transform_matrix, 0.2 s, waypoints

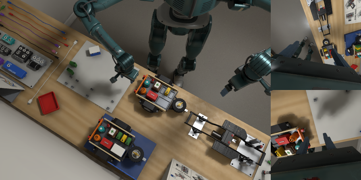R 428 -268 990, -1 0 -100, -42 -91 0, 49. L 516 187 1269, 0 0 -100, 57 -82 0, 110. Base. Camera 880 -163 2172, -32 -4 -95, -13 99 0
right matrix: 0.909 -0.417 -0.006 0.428 -0.417 -0.909 0.003 -0.268 -0.007 0.000 -1.000 0.990; gripper: 0.049
left matrix: 0.825 0.566 0.004 0.516 0.566 -0.825 0.003 0.187 0.005 0.000 -1.000 1.269; gripper: 0.110
base: 0.000 0.000 0.000

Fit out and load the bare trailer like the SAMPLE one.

right matrix: 0.905 -0.425 -0.005 0.420 -0.425 -0.905 0.003 -0.332 -0.006 0.000 -1.000 0.989
left matrix: 0.824 0.566 0.004 0.516 0.566 -0.824 0.004 0.187 0.006 -0.001 -1.000 1.269
